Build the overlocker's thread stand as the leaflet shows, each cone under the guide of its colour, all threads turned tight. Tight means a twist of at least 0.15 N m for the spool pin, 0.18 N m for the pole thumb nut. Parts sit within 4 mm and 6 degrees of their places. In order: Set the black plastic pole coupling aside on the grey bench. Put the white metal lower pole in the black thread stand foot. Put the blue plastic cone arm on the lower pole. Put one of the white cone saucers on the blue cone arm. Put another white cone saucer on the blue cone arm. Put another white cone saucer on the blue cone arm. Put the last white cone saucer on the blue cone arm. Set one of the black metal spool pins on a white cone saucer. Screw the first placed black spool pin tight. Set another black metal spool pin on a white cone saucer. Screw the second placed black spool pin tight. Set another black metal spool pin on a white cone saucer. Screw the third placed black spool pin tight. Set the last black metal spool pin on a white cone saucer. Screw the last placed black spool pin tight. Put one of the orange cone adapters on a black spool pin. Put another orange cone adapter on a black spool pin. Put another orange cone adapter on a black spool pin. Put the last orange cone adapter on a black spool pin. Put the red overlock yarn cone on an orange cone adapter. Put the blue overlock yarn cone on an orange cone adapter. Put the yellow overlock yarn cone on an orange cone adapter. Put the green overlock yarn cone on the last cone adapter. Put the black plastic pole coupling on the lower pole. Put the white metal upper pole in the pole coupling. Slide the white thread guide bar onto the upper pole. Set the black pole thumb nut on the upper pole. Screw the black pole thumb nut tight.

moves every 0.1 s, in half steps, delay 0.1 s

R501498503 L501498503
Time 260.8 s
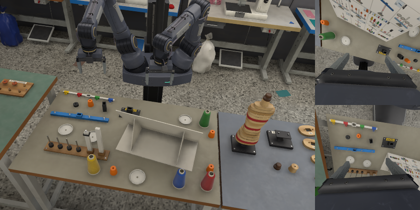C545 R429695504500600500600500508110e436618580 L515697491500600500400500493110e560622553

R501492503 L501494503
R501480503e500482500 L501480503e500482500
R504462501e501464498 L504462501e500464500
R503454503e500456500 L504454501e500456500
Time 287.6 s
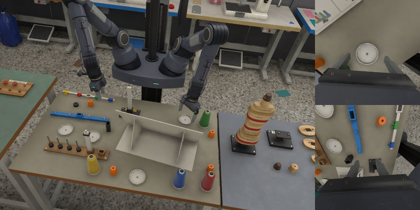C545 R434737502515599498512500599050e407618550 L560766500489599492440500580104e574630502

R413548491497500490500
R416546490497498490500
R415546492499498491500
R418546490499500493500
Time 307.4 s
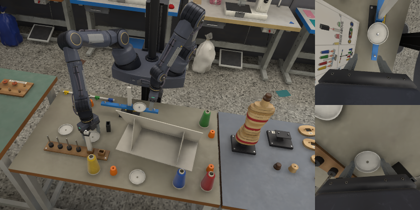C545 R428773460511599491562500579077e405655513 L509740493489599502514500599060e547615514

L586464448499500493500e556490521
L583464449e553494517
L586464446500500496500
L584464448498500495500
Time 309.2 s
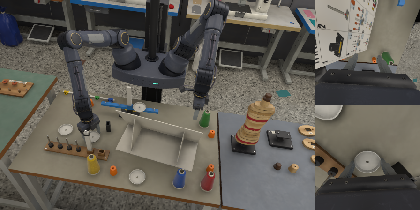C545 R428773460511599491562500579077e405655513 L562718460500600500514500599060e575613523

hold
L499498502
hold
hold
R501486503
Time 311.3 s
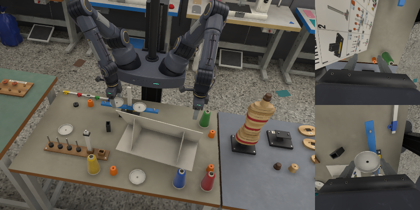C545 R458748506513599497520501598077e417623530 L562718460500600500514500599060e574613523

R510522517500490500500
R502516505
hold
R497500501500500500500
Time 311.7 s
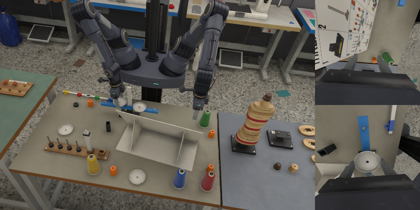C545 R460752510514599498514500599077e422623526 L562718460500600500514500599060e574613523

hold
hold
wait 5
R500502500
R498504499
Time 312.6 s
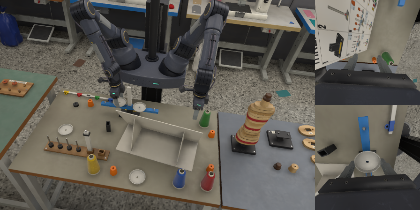C545 R460752510514599498514500599077e421624526 L562718460500600500514500599060e575613523

R497504501
R499504502
R501506503
R501510503
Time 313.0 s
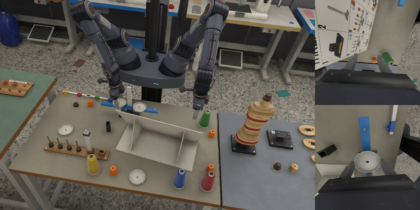C545 R460753510514599498514500599077e422624525 L562718460500600500514500599060e575613523

R499510502
R499510502
R499510502
R499510502
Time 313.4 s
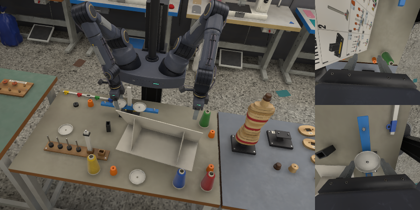C545 R460755510514599498514500599077e424625523 L562718460500600500514500599060e575613523

R501506503
hold
hold
R499500502
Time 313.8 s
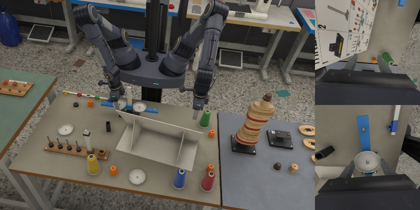C545 R460757510514599498514500599077e425626521 L562718460500600500514500599060e575613523

R499500502500500500519
hold
hold
hold
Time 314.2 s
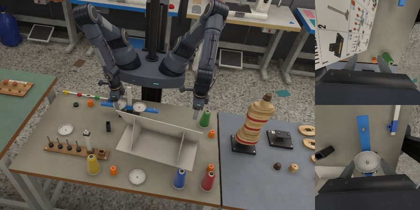C545 R460757510514599498514500599077e425626521 L562718460500600500514500599060e575613523

hold
hold
hold
R499488502
R499474502500500500508
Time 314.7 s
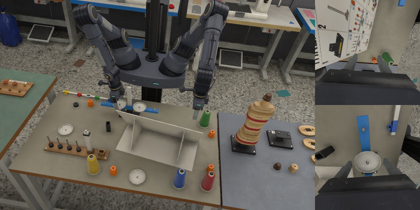C545 R460757510514599498514500599096e425626521 L562718460500600500514500599060e575613523

R492450499
R483430493500502500500
R457450478499508502500
R428488460500516504500
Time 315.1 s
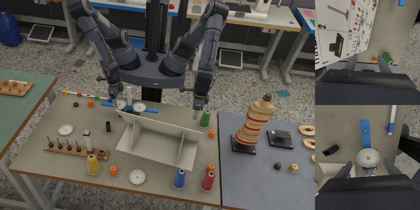C545 R458747509513599498515500599099e417621532 L562718460500600500514500599060e575613523

R410514451502518505500
R405522451502518505500
R405522451500518504500
R407520452500518504500
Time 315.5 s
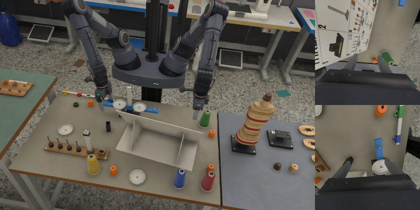C545 R440748499510599498527500596104e408625536 L561718460500600500514500599060e575613523

R407520452500518504500
R409522453502518505500
R409522453502518505500
R409520453500518506500
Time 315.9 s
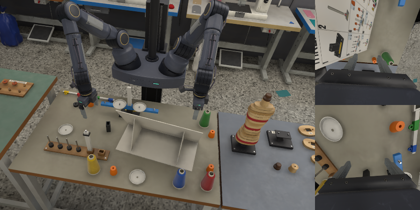C545 R420753488507600498540499592104e401632534 L561718460500600500514500599060e575613523

R407520452500518506500
R407520452502518505500
R413524454502518505500
R421530460502518505500
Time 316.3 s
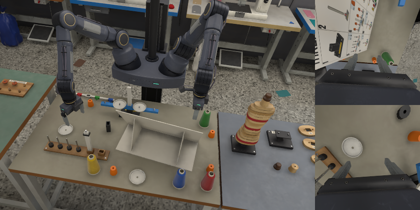C545 R399758477503600499552499585104e396641531 L561718460500600500514500599060e575613523

R445534471500514504500
R475532488501510503500
R494520498
hold
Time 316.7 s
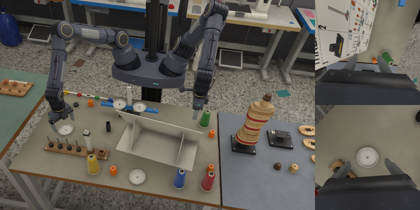C545 R387765470501600501561499579104e393651526 L561718460500600500514500599060e575613523

R502500501
hold
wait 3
R503496503
hold
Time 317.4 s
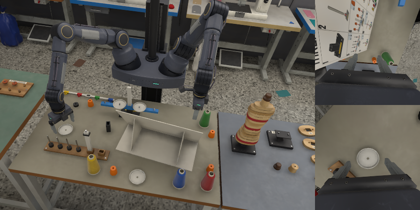C545 R387766470500600500561500579104e393652525 L561718460500600500514500599060e575613523

hold
hold
R502508501
R502518501
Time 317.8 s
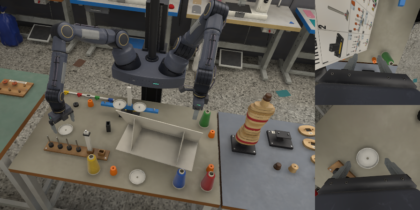C545 R387766470500600500561500579104e393651525 L561718460500600500514500599060e575613523

R501526503e493522495
R501530503
R502526501
R500518500
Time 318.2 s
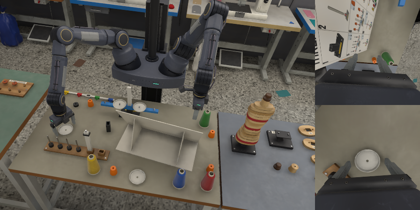C545 R388772470500600501561499579104e392656524 L561718460500600500514500599060e575613523

R501508503
R501502503
hold
R499498502499500502467
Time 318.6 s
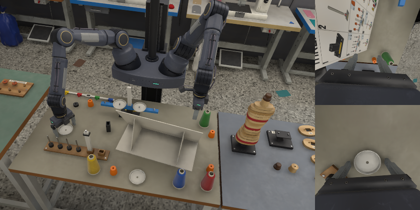C545 R388774470500600500561500579104e392658523 L561718460500600500514500599060e575613523

hold
hold
hold
hold
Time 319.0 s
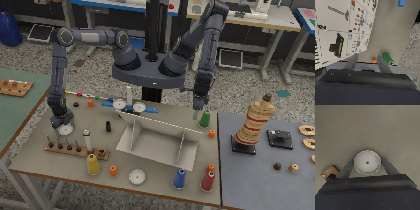C545 R387774470499600500561500579082e392657523 L561718460500600500514500599060e575613523

R502498501
hold
hold
R499498502500500500490
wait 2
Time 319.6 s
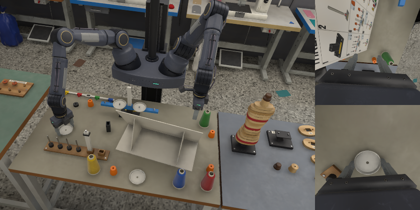C545 R387774470499600500561500579079e392657523 L561718460500600500514500599060e575613523

R502498501
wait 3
R501486503
R501468503
R508442507
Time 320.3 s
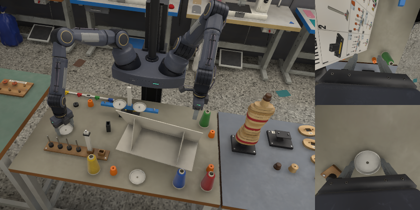C545 R387773470499600500561500579079e392657523 L561718460500600500514500599060e575613523

R517428516501498498500
R540440534501490498500
R564458554500482500500
R575472565500478500500
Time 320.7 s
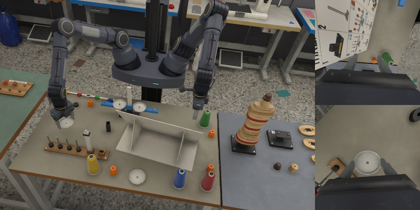C545 R392760474500600500559500581079e394645528 L561718460500600500514500599060e575613523

R577478566500478500500
R577480566500480500500
R575478565501480498500
R577478566501478498500
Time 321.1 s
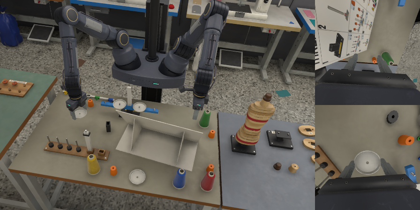C545 R408755488499600500545501589079e400633534 L561718460500600500514500599060e575613523

R577478566500478500500
R577478566500480500500
R577480566502480501500e528472511
R570490561502478501500e525480502
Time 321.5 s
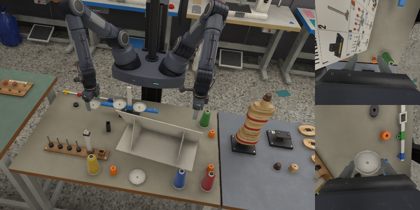C545 R425751502500600499530501595079e407624537 L561718460500600500514500599060e575613523

R561500553501480498500
R539512533501486498500
R517522516500490500500
R503516503
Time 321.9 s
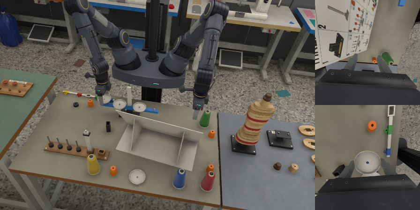C545 R438750513500600500516500599079e413621536 L562718460500600500514500599060e574613523

R499506502
hold
hold
hold
hold
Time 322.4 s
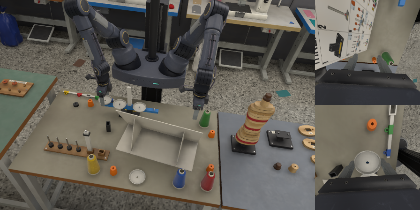C545 R438753513499600500514500599079e414623533 L561718460500600500514500599060e575613523

hold
R498500499
hold
R499500502
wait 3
R499502502
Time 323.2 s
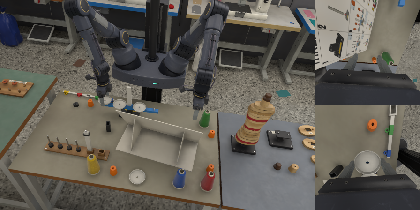C545 R438753513499600500514500599079e413623533 L561718460500600500514500599060e575613523

R497504501
R497504501
R499504502
R501508503
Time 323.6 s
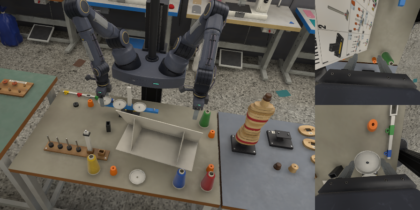C545 R437754513500600500514500599079e413623533 L561718460500600500514500599060e575613523

R501510503
R499510502
R499510502
R499510502
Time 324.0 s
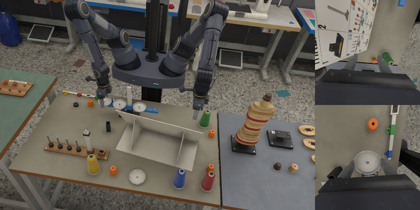C545 R437756513499600500514500599079e414625530 L561718460500600500514500599060e575613523

R499506502
R501502503
hold
hold
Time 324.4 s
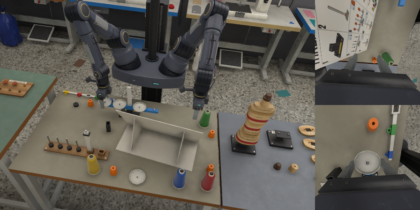C545 R437758513499600500514500599079e414626528 L561718460500600500514500599060e575613523

R499500502500500500517
hold
hold
hold
R502498501
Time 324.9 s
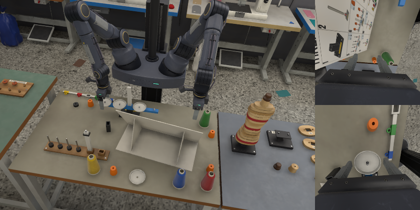C545 R437758513499600500514500599096e414626528 L561718460500600500514500599060e575613523

R502490501
R500478500500500500464
R497460492
R496444477
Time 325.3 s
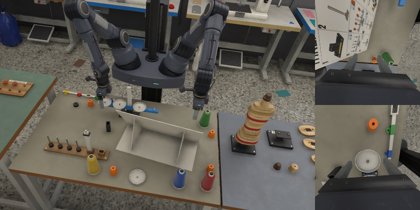C545 R437754512499600500514500599096e414624531 L561718460500600500514500599060e575613523

R495442453
R492448430
R489456416
R489460416
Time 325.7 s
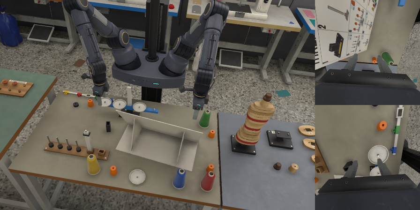C545 R436742500499600500514500599060e411621539 L561718460500600500514500599060e575613523

R489458414
R491458416
R489456414
R489456416498498499500
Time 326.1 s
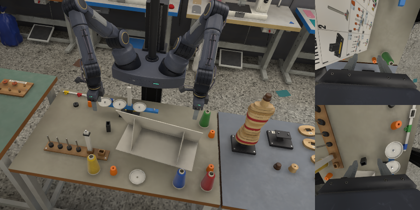C545 R434733481500600500514500599060e410623536 L561718460500600500514500599060e575613523

R489458416
R491458416
R491460421
R489462426
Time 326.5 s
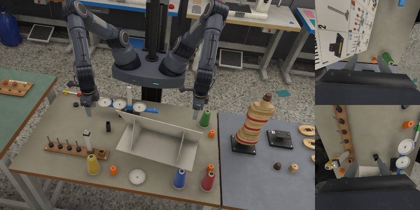C545 R431724462500600500513500599060e411627529 L561718460500600500514500599060e575613523

R492468441
R496480462
R499490482
hold
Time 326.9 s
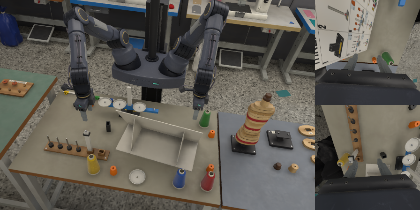C545 R430718450500600500513500599060e413632522 L561718460500600500514500599060e575613523

hold
hold
hold
R499498502 B502501503
B509503514
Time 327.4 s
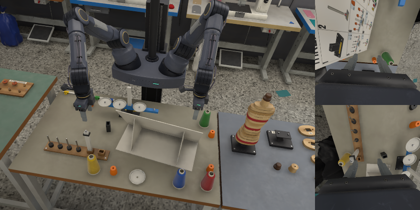C545 R430718450500600500513500599060e414632522 L562718460500600500514500599060e575613523

B520507531
B529511545
B532513550
B528512544
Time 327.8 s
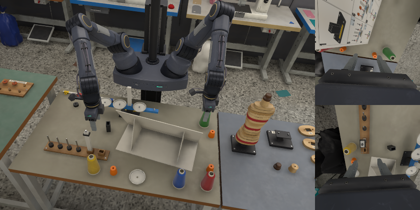C545 R446718433500600500503500600060e421632507 L576718457500600500504500600060e581613521

B518507528
hold
hold
hold
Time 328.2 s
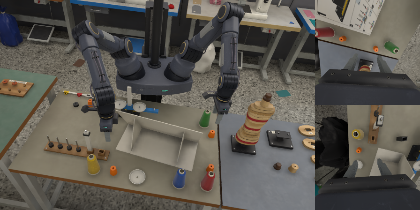C545 R459718423500600500496500600060e431632491 L587718456500600500497500600060e589613520

hold
hold
hold
hold
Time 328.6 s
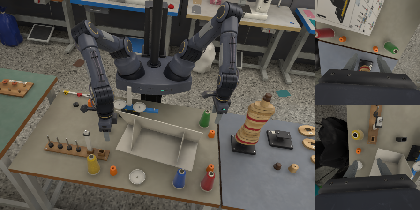C545 R459718423500600500496500600060e430632491 L587718456500600500497500600060e589613520

R507508499500504500540
R519524490501510498540
R533546481500520496540
R545562473498528495539
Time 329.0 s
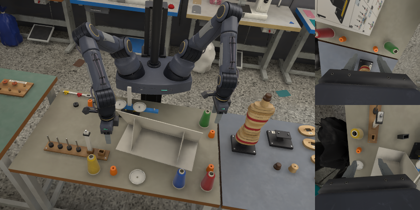C545 R461722421501600500502500600072e432634489 L587718456500600500497500600060e589613520

R554572468499532493500
R557574467499532493500
R559578466499534493500
R557576467496534494500
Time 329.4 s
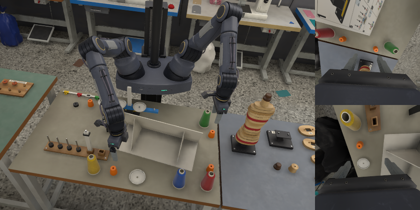C545 R473738414506600499526500597104e439644480 L587718456500600500497500600060e589613520

R557578465496534494500
R555576464496532494500
R555572466496532494500
R551568469496530494500
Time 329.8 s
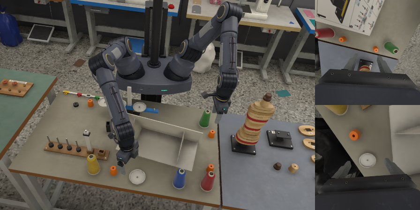C545 R486756406509599495549500587104e449658472 L587718456500600500497500600060e589613520

R535548477495522496500
R522528487497514497500
R510512496
hold
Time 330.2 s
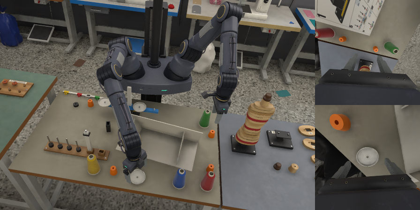C545 R493765401511599492562500579104e457668468 L587718456500600500497500600060e589613520

hold
hold
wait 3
R499496504
hold
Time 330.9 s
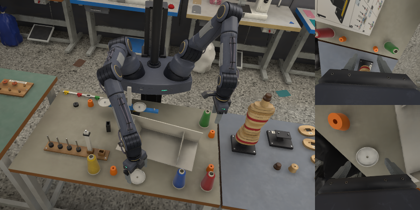C545 R493766401511599492562500579104e457669468 L587718456500600500497500600060e589613520

hold
hold
R499508502
R500518500
R498526499
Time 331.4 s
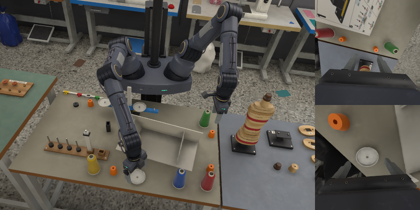C545 R493766401511599492562500579104e457669468 L587718456500600500497500600060e589613520

R500530500
R499528502
R499520502
R499508502
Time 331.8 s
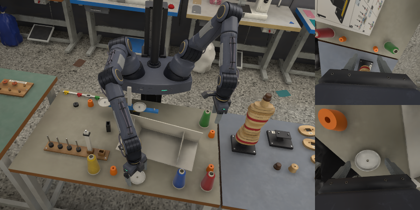C545 R493772401511599492562500579104e458674467 L587718456500600500497500600060e589613520

hold
hold
R499498502500500500468
hold
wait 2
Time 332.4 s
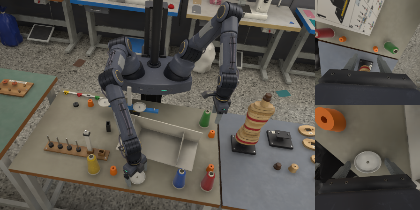C545 R493774401511599492562500579104e458675467 L587718456500600500497500600060e589613520

hold
hold
hold
hold
